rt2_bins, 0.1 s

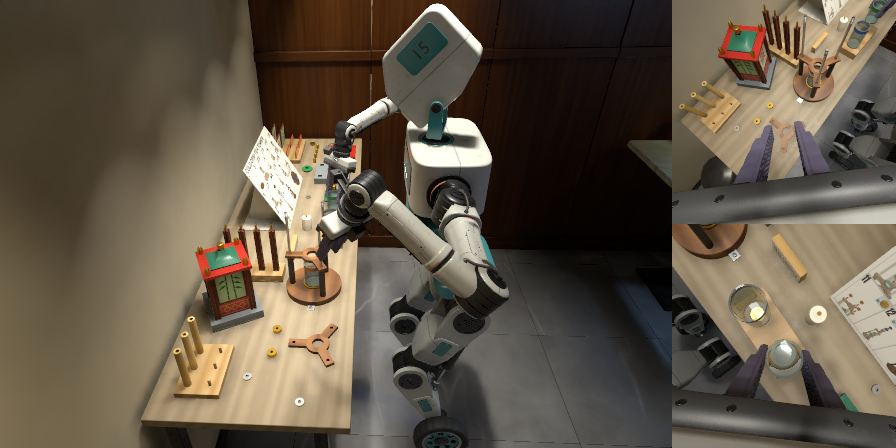R 386 -291 136, 18 18 -97, 70 -72 0, 51. L 360 349 368, 35 -36 -87, -72 -70 0, 34. Base. Camera 278 1254 1060, 6 -83 -56, -100 -5 -3

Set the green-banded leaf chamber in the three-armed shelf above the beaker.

0 128 132 145 128 128 128 180 128 128 128 128 128 128 188 128 128 128
